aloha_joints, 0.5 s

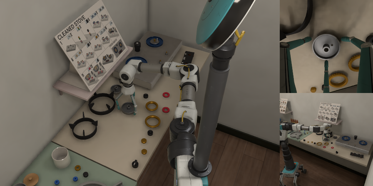R joints 86 104 -97 84 -88 77 -29, 301 -684 15, 0 0 -100, -99 -14 0, 111, tips 0 -62 199, 53 31 200, -53 31 200. Torso joints 373. Base. Camera 182 609 1434, 3 -71 -70, -100 -4 0
[1.505, 1.820, -1.701, 1.458, -1.532, 1.350, -0.502, 0.63, 0.000, -0.062, 0.199, 0.053, 0.031, 0.200, -0.053, 0.031, 0.200, 0.373, 0.000, 0.000, 0.000]

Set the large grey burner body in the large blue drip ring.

[1.510, 1.820, -1.709, 1.455, -1.529, 1.344, -0.510, 0.62, 0.000, -0.060, 0.199, 0.051, 0.030, 0.200, -0.052, 0.030, 0.200, 0.373, 0.000, 0.000, 0.000]
